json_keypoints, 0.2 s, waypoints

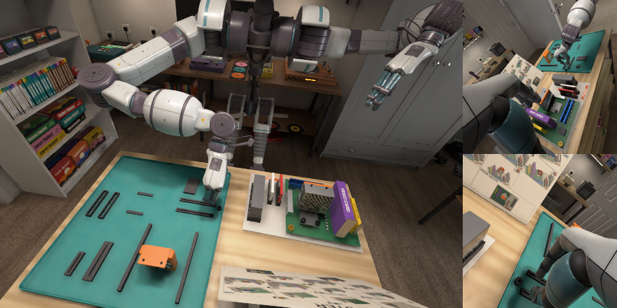R 601 -74 69, 1 -9 -100, 100 -6 1, 6, tips 22 39 152, 24 75 154, 9 54 91. L 331 429 385, 0 0 -100, -77 64 0, 119, tips 21 12 152, 34 -127 155, 9 -129 155. Base. Camera 1056 16 694, -74 -7 -67, -15 99 7
{"right": {"points": [600.2, -63.8, 188.8, 588.5, -73.5, 69.1, 614.0, -75.1, 69.4], "thumb": [21.8, 38.7, 152.3], "index": [23.9, 75.3, 154.2], "middle": [8.5, 54.0, 91.2]}, "left": {"points": [330.4, 429.6, 505.0, 277.4, 473.8, 384.7, 383.9, 384.5, 385.3], "thumb": [21.0, 12.1, 152.4], "index": [33.8, -126.7, 154.7], "middle": [8.6, -128.5, 154.6]}, "base": [0.0, 0.0, 0.000]}

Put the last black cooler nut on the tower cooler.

{"right": {"points": [601.1, -61.5, 185.3, 586.3, -70.9, 65.6, 617.9, -72.9, 66.0], "thumb": [21.3, 34.5, 153.2], "index": [23.1, 80.2, 155.0], "middle": [8.3, 54.1, 93.1]}, "left": {"points": [330.3, 429.6, 505.0, 277.5, 473.7, 384.6, 383.9, 384.3, 385.3], "thumb": [22.0, 12.5, 152.8], "index": [33.9, -128.3, 154.8], "middle": [8.6, -129.1, 154.6]}, "base": [0.1, 0.0, 0.000]}
